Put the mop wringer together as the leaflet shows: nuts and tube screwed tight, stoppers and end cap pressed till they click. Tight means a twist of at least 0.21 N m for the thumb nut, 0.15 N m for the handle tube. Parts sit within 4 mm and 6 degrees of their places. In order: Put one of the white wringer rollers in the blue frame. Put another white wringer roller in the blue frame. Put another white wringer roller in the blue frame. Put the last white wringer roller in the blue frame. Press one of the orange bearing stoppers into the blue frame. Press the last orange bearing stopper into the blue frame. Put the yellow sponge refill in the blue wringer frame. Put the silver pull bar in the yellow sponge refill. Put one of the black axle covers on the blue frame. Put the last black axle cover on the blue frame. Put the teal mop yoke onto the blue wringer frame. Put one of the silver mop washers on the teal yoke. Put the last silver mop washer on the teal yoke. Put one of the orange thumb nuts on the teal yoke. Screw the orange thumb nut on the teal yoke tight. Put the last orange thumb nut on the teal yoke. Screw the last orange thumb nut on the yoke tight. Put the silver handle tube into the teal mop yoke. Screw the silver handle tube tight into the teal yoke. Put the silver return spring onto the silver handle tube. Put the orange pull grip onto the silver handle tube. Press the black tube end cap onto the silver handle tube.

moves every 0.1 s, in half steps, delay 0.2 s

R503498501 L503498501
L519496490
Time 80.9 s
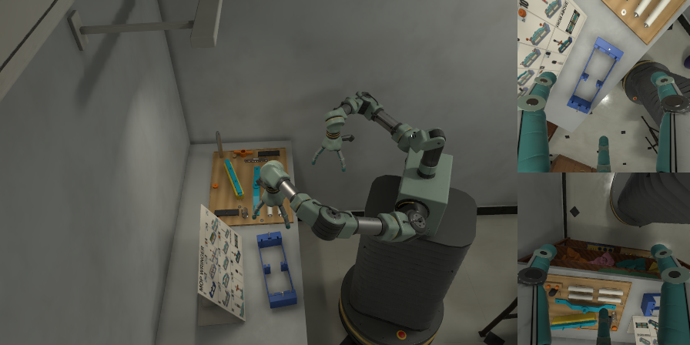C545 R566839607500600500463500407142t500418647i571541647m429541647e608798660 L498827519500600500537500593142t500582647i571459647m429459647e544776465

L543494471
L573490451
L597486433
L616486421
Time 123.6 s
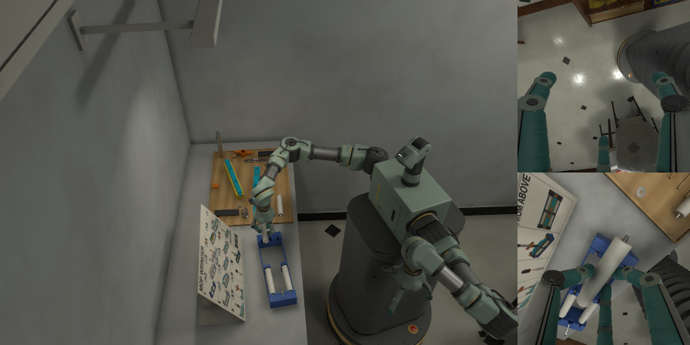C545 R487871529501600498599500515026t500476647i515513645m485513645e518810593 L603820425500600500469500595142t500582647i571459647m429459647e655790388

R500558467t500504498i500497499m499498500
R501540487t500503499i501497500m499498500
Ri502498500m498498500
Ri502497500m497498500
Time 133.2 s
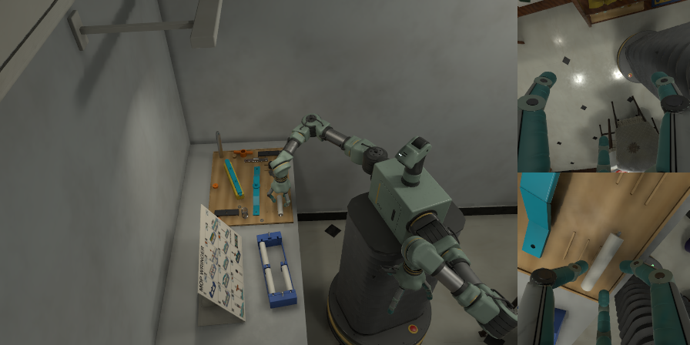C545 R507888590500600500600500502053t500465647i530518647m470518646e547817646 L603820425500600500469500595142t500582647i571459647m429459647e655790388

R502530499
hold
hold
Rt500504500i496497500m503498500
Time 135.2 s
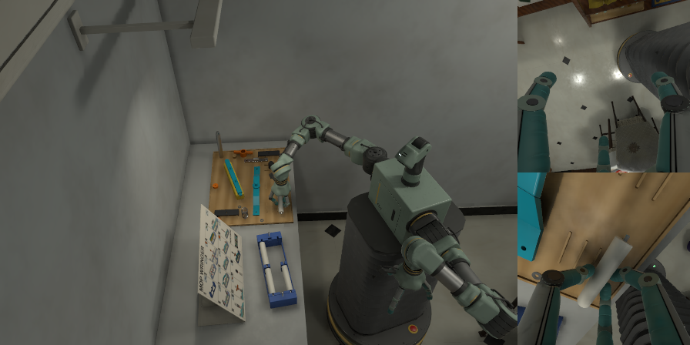C545 R507891589500600499600500502021t500477646i512510643m487511643e547819646 L603820425500600500469500595142t500582647i571459647m429459647e655790388

R501464502
R503480501i499494499m502494498
hold
Rt500510496i500494499m501494499
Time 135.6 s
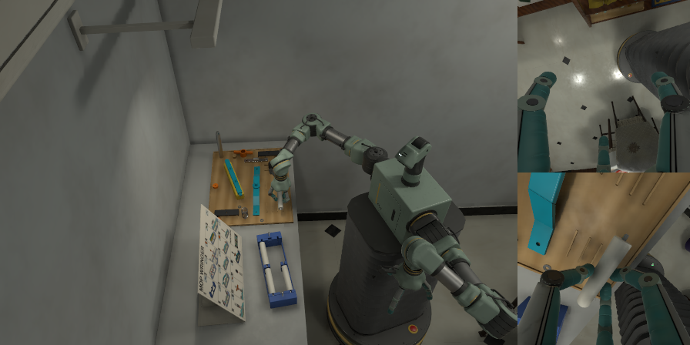C545 R506884589500600499600501502023t500476647i512511644m487511644e547817646 L603820425500600500469500595142t500582647i571459647m429459647e655790388

hold
hold
R502480470500498500500
R501462437500496500500i500494499m500493498e457482461
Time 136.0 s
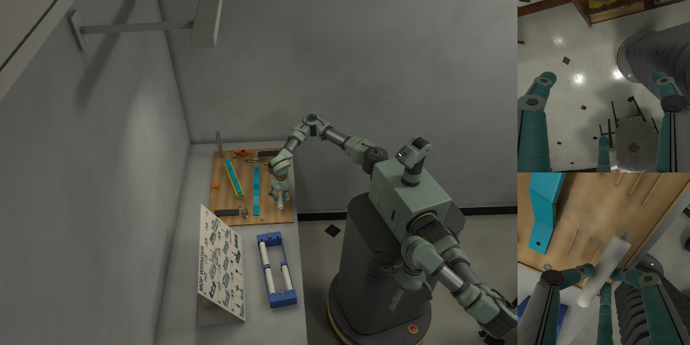C545 R507883589500600499600500502023t500475647i513511644m487511644e547816646 L603820425500600500469500595142t500582647i571459647m429459647e655790388

R497442398500494500500t500510496i501494499e438474436
R498436377500494500500m500494499e426470417
R499438361500492500500i501493499m500493499e421472399
R499446354500492500500t500511495i499492498m501492498e421472384
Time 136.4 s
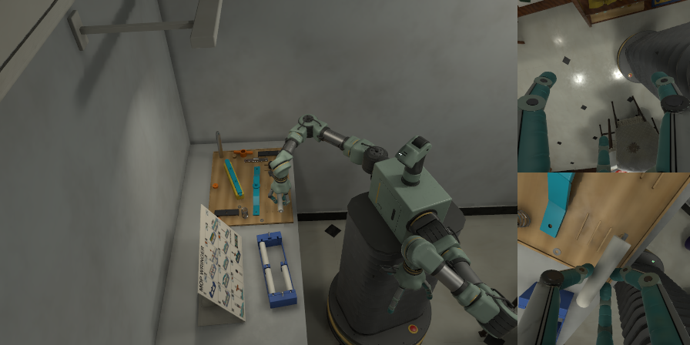C545 R506876575500600499600500504023t500475647i513511644m487511644e539813638 L603820425500600500469500595142t500582647i571459647m429459647e655790388

R500466349499492498500m502492498
R499484347497492499500i499493499
R499510347497492499500t500513496i499492499
R500530351498492501500
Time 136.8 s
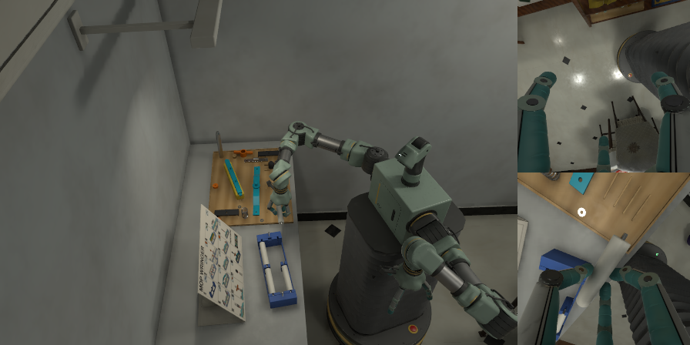C545 R505870550500600499600500509023t500475647i513510644m487511644e526809618 L603820425500600500469500595142t500582647i571459647m429459647e655790388

R500544366498492501500t500513495i499492498
R500550385498494501500t500512496i501493499m500493499
R502552412498496501500t500510496i503495500m497495500
R501550440t500509497i505496501m496496501
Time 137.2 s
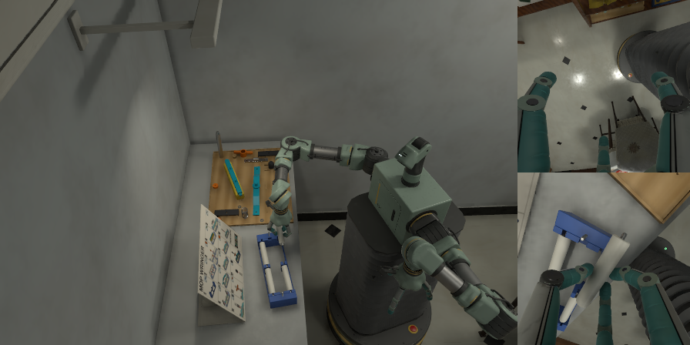C545 R505876526500600499599500514023t500475647i513510644m487511644e519814596 L603820425500600500469500595142t500582647i571459647m429459647e655790388

R502536467498498501500t500508497i505497501m495497501
R501518487t500507498i505498501m495497501
Rt500506498m495498501
Ri502497500m498497500
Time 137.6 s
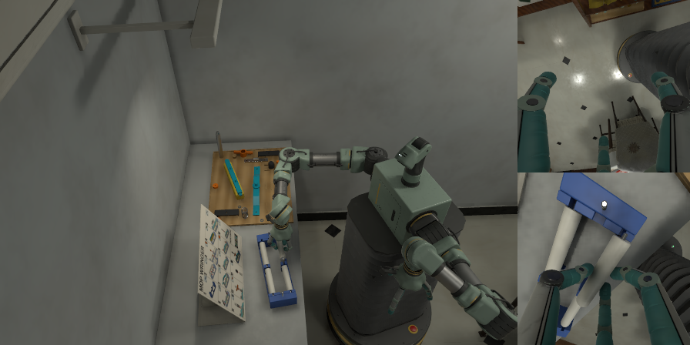C545 R505883518500600499599500515027t500475647i516511646m484511645e517818588 L603820425500600500469500595142t500582647i571459647m429459647e655790388

Rt500508497i499496499m502496499
Rt500508497i497495498m504496498
Ri496495498
Ri497496498
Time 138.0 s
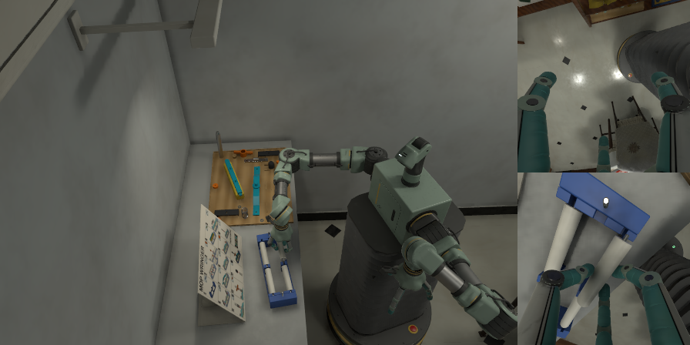C545 R505883518500600499599500515027t500476647i517511646m483511645e517818588 L603820425500600500469500595142t500582647i571459647m429459647e655790388

R501496504
Rm502496498
hold
Rt500508497i496495498m504495498
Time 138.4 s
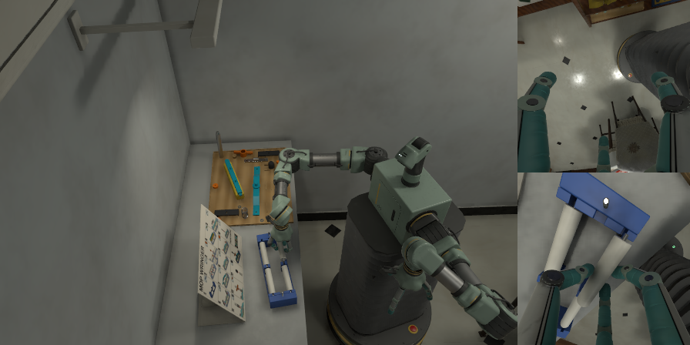C545 R505883518500600499599500515027t500475647i516511646m484512645e517818588 L603820425500600500469500595142t500582647i571459647m429459647e655790388

Rt500510497i494494497m505494497
Rt500510496i493493496m507493496
hold
Ri495494497m505494497
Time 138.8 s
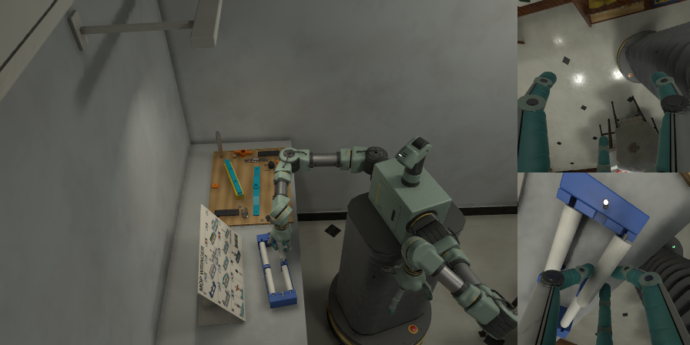C545 R505883518500600499599500515026t500475647i515512645m484512645e518818588 L603820425500600500469500595142t500582647i571459647m429459647e655790388

Rm504495498
hold
Ri494494496m505495497
hold
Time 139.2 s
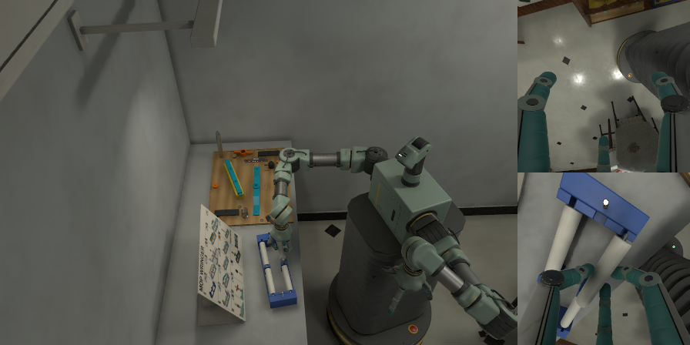C545 R505883518500600499599500515026t500475647i515512645m484512645e518818588 L603820425500600500469500595142t500582647i571459647m429459647e655790388

hold
R502508503501498502500t500510496m504494498
R504516502503496501500t500511496i496493498
R504522502
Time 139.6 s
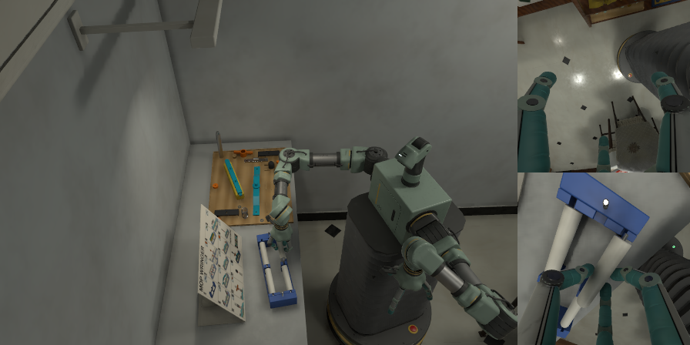C545 R505883518500600499599500515024t500476647i513511644m486512644e518818588 L603820425500600500469500595142t500582647i571459647m429459647e655790388

R501520502m505493497
R501520502m504493497
R501520502t500510496i498494498m503494498
R502520503t500509497m501495499
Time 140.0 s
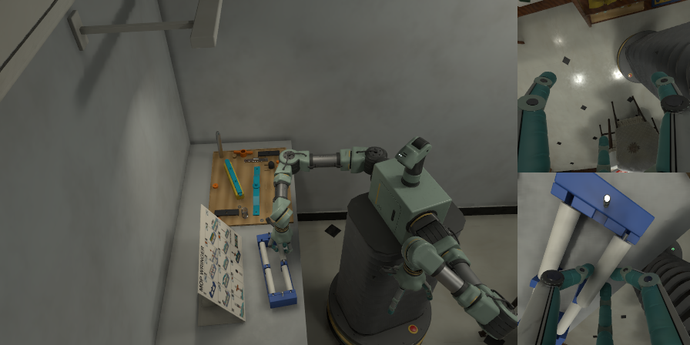C545 R505887518500600500599500517024t500476647i513511644m486512644e518820587 L603820425500600500469500595142t500582647i571459647m429459647e655790388

R502518503i499494499
R502512503t500508497i500495499m501495499
R501508502t500508497i499496499m501496499
Rt500507497i500496499m500497499
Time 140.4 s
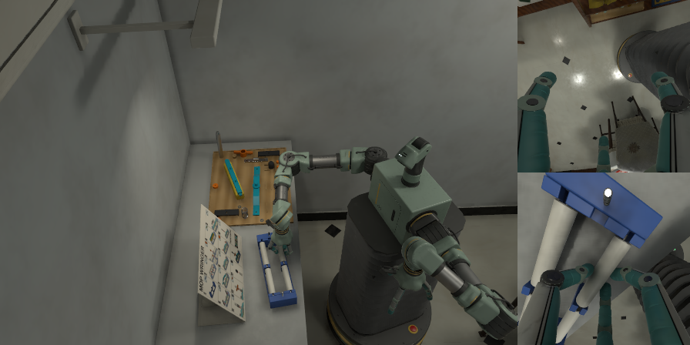C545 R505891518500600500599500517025t500475647i513511645m486511644e518822587 L603820425500600500469500595142t500582647i571459647m429459647e655790388

hold
Rt500506498m500497500
Rt500509497i497495498m503495499
Rt500511496i495493497m505494497
hold
Rt500505498i498497498m502497498
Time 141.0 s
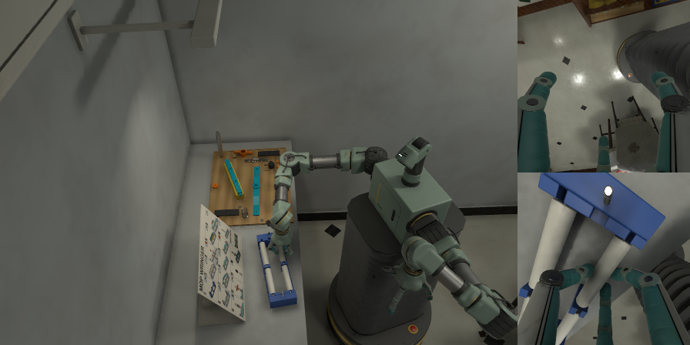C545 R505891518500600500599500517024t500475647i513512644m486512644e518823587 L603820425500600500469500595142t500582647i571459647m429459647e655790388

R502498503t500499500i501500500m499500500
R502496503t500498500i502501500m498501501
R501492502t500497500i503501501m497501501
R501484502t500497500i504502501m496502501
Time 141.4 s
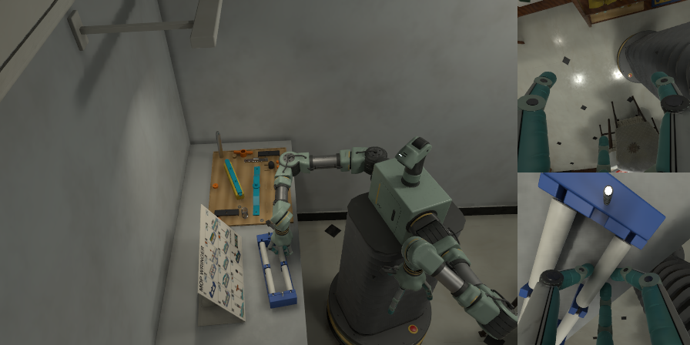C545 R505891518500600500599500517026t500474647i513512644m486512644e518823587 L603820425500600500469500595142t500582647i571459647m429459647e655790388

R501472502t500493500i510504501m491504501
R501452509500502500500t500495500i511504501m490504501
R501428523500508500500i510503501m491502501
R500416550500516500500i506501501
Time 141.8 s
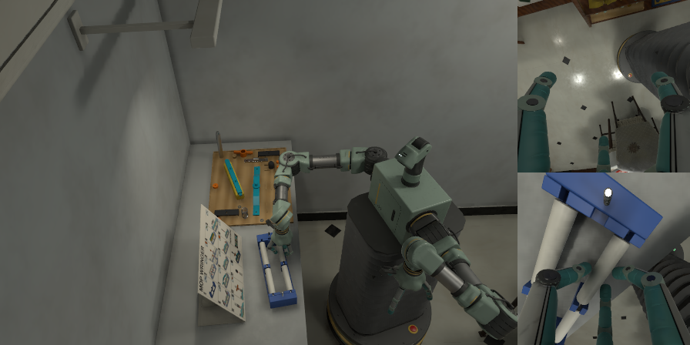C545 R505889518500600500599500517035t500470647i518514645m481514645e518822587 L603820425500600500469500595142t500582647i571459647m429459647e655790388

R501416588500522500500
R501428621500524500500t500502500i501499501m499500501
R501442643500526500500
R501454653500530500500t500502499i498499500m501499500
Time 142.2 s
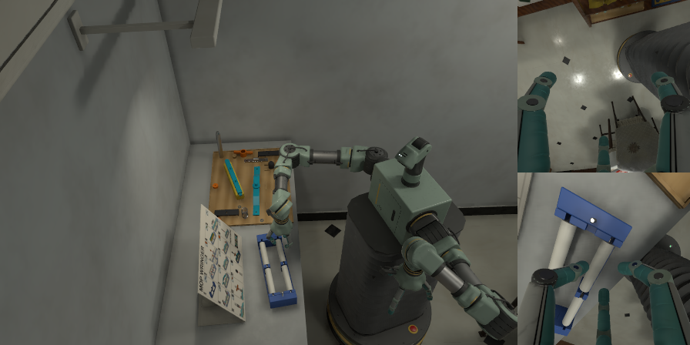C545 R505877525500600500600500509048t500467647i527516646m473516646e518814594 L603820424500600500469500595142t500582647i571459647m429459647e655790388

R500464656500532500500t500506498i493496498m507496498
R501470658502534499500t500501500i499499500m501499500
R501476658502534499500t500504500i496498499m504497499
R501480658502536499500t500501501i499499501m501499501
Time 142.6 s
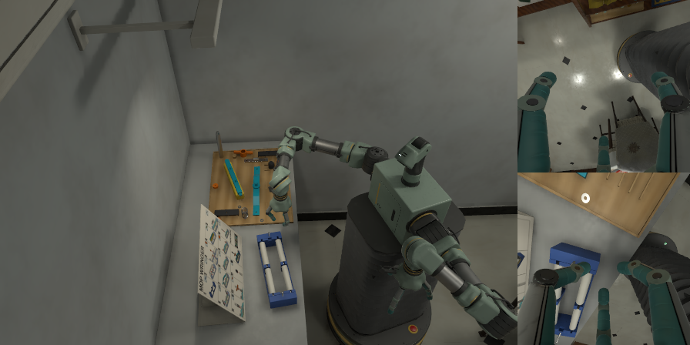C545 R505868553499600499599501490041t500471646i524514646m476514646e529809623 L603820425500600500469500595142t500582647i571459647m429459647e655790388

R500486659500536500500t500501500i498499500m502499500
R501492660500538500500t500504499i493496498m506497498
R501498660500538500500t500501500i499500500m501500500
R502502659502538499500t500503499i496498499m504498499
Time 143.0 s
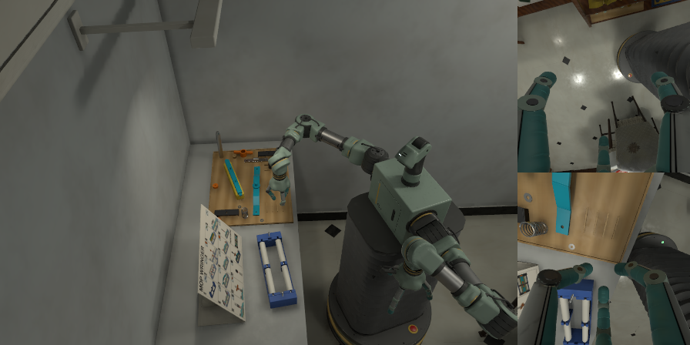C545 R505865580499600500595500469037t500473646i523513646m477513646e543809642 L603820425500600500469500595142t500582647i571459647m429459647e655790388

R501508658502536499500t500501501i500500502m500500502
R501514658502536499500t500501500i499499500m501499500
R501518658500534500500t500505499i494496498m506497498
R501524658500534500500t500501500i499499500m501499500
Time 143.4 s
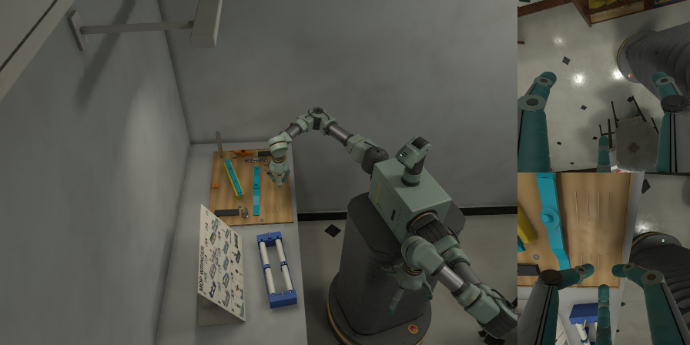C545 R505866603500600500587500452030t500476646i519511646m480511646e555811653 L603820425500600500469500595142t500582647i571459647m429459647e655790388

R500528656501532502500t500503499i495497498m505497498
R501534653503530501500t500499501i504502502m497502502
R501538650503528501500t500499501
R503540642503524501500
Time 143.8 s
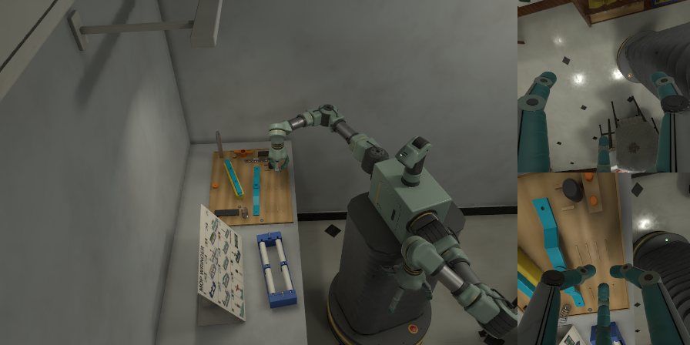C545 R504871633500600499575499433023t500478645i516509645m484509645e570814661 L603820425500600500469500595142t500582647i571459647m429459647e655790388

R502540630501522502500
R503538609501516502500
R503540584
R502532554
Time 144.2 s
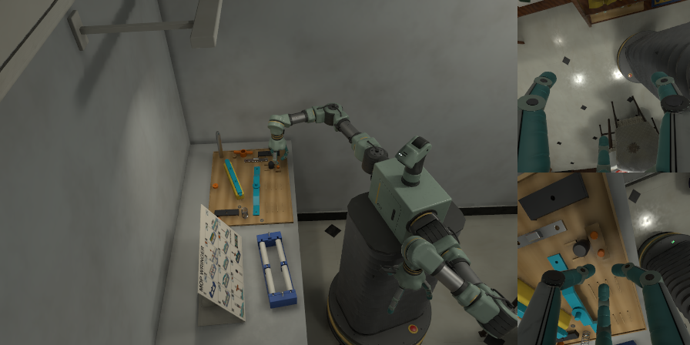C545 R504877654500600499565499424029t500477647i520511647m481511647e574815663 L603820425500600500469500595142t500582647i571459647m429459647e655790388

R502518528
hold
hold
hold
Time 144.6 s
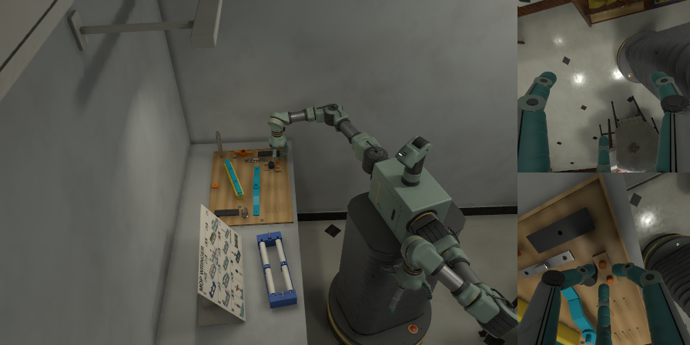C545 R504883666500600500562500422030t500477647i520511647m480511647e574816663 L603820425500600500469500595142t500582647i571459647m429459647e655790388

hold
hold
R503498498
R502498496
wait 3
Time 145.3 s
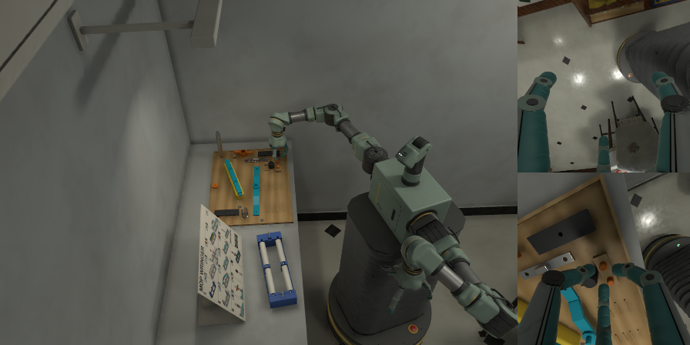C545 R504883666500600500562500422030t500477647i520511647m480511647e575816663 L603820425500600500469500595142t500582647i571459647m429459647e655790388

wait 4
R501518497
R499540496499502498500
R499552496
R501548497
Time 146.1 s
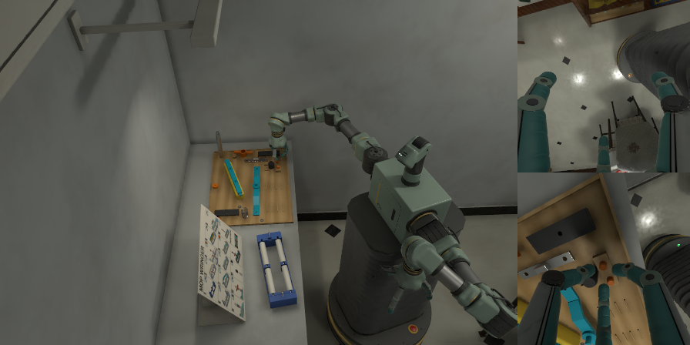C545 R504884666499600500562500422030t500477647i520511647m480511647e574816663 L603820425500600500469500595142t500582647i571459647m429459647e655790388

R502530499
R502514499
hold
Rt500504500i496498500m504497500
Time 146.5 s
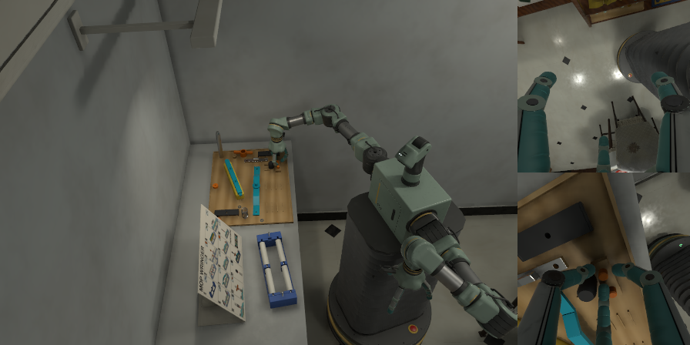C545 R504893665501600499562499421030t500477647i520511647m480511647e572817662 L603820425500600500469500595142t500582647i571459647m429459647e655790388

Rt500510500i495497500
Rt500505500i495497500m505497500
Rt500505500i495497500m505497500
R503498501t500503500i495498500m505497500
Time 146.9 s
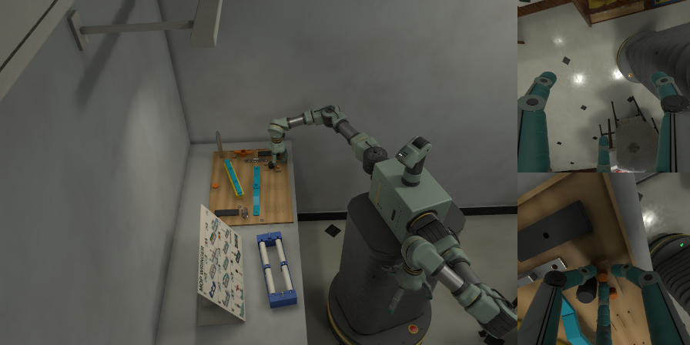C545 R504893665500600499562499421021t500483647i517509647m483510647e572817662 L603820425500600500469500595142t500582647i571459647m429459647e655790388

R503494501t500502499i496498498m503498498
R503488501t500506496i490495494m508496495
R503478501t500510494i486492490m512493492
R503468501t500508496i490494494m508495495
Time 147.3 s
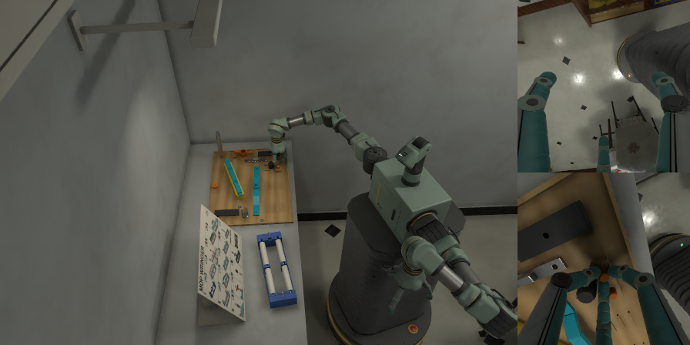C545 R504893665501600499562499421014t500485646i513508647m488507646e572817662 L603820425500600500469500595142t500582647i571459647m429459647e655790388

R502460499t500507497i492495496
R502454499
R502450499m509495496
R502450499t500508497i491494495
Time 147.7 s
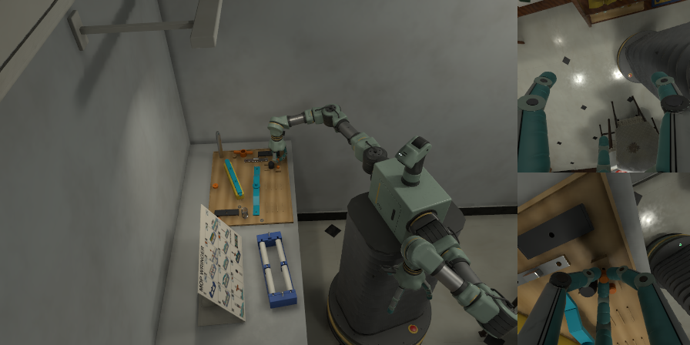C545 R504888665500600499562499421011t500487645i512507646m488506645e573816663 L603820425500600500469500595142t500582647i571459647m429459647e655790388

R502464499m509495495
R502478499t500508496i490493494
Rm510494494
Rt500509495
